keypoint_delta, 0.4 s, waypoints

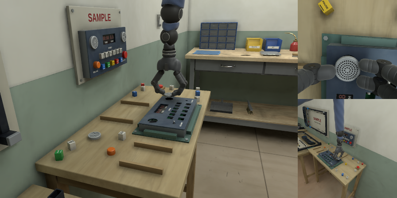R 88 341 1000, 1 100 -2, 95 -2 -33, 35, tips 0 -30 160, 15 27 160, -15 27 160. Base. Camera 404, -1 34 94, 100 2 0

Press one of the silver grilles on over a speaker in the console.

R503513499510499497482501506t500519490i500484493m500484493 B500500500
